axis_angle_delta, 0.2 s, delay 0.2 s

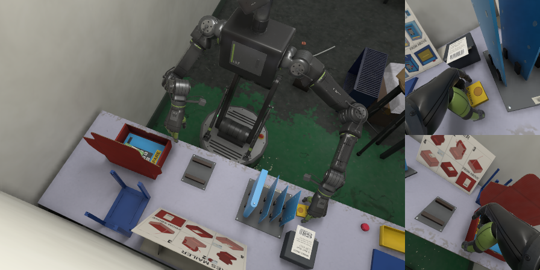R 504 -112 184, -2 10 -100, 99 10 -1, 41, tips 15 8 125, 15 86 126, 6 43 75, -10 40 66, -21 39 59. L 496 525 14, 6 -18 -98, -96 -28 -1, 54, tips 15 0 124, 15 -94 125, 7 -43 75, -10 -40 66, -21 -39 60. Base. Camera 961 244 1280, -40 -22 -89, -49 87 1

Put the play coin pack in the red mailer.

right position: 0.2 0.0 0.2; rotation: -0.25 -0.41 0.88 3.4; gripper: 4.1; index: -0.1 0.0 0.0; middle: 0.0 0.0 -0.1; ring: 0.0 0.0 0.0; little: 0.0 0.0 0.0
left position: -0.1 0.0 -0.2; gripper: 4.4; thumb: 0.0 -0.7 0.0; index: 0.0 0.6 0.0; middle: 0.0 0.0 0.1; ring: 0.0 0.0 0.0; little: 0.0 0.0 0.0
base: 0.0 0.0 0.0
